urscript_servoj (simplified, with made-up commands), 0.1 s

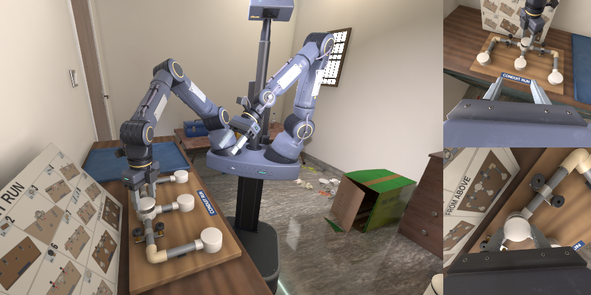R joints 12 44 7 75 -29 61 -75, 565 -302 79, 0 0 -100, -99 15 0, 58. L joints -68 20 -26 125 -34 8 30, 383 -75 222, 51 -47 -72, -67 -74 1, 60. Torso joints 533. Base. Camera 1032 40 478, -91 -19 -36, -22 97 4
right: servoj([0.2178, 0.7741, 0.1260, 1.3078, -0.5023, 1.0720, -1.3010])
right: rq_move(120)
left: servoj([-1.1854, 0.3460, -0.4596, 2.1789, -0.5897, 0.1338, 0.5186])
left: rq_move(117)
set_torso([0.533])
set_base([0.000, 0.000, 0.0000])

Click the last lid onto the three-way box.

right: servoj([0.2197, 0.7828, 0.1242, 1.3088, -0.5044, 1.0618, -1.2996])
right: rq_move(143)
set_base([0.000, 0.000, -0.0001])
